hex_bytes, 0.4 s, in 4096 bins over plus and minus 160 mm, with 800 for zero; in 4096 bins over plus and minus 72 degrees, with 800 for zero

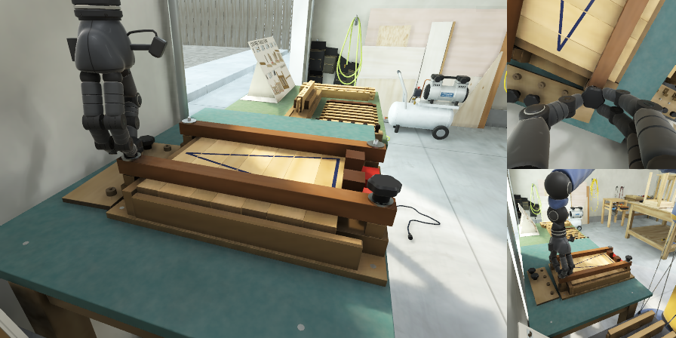R -212 184 456, 0 100 0, 5 0 -100, 25, tips 0 -24 175, 15 26 178, -15 20 177. Base. Camera 310, 0 46 89, 100 -1 0

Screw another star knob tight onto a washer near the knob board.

8087ED8008028019F3EEA800800800800800800800800800800800800
